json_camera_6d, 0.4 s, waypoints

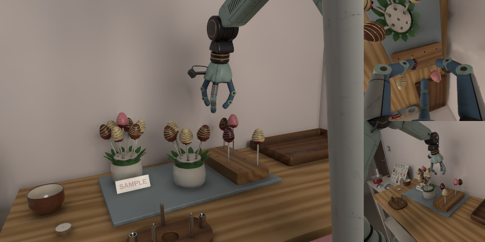R 115 -54 929, -3 90 44, 29 -41 86, 52, tips 0 -33 146, 29 17 146, -29 17 147. Base. Camera 415, -5 -97 -22
{"arm": {"position": [0.115, -0.054, 0.929], "rotation": [-0.955, -0.154, 0.252, 0.294, -0.412, 0.863], "gripper": 0.052, "thumb": [0.000, -0.033, 0.146], "index": [0.029, 0.017, 0.146], "middle": [-0.029, 0.017, 0.147]}, "base": [0.000, 0.000, 0.000]}

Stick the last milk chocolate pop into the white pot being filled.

{"arm": {"position": [0.145, -0.061, 1.018], "rotation": [-0.951, -0.085, 0.298, 0.304, -0.447, 0.841], "gripper": 0.052, "thumb": [0.000, -0.033, 0.146], "index": [0.030, 0.017, 0.146], "middle": [-0.029, 0.017, 0.146]}, "base": [0.000, 0.000, 0.000]}
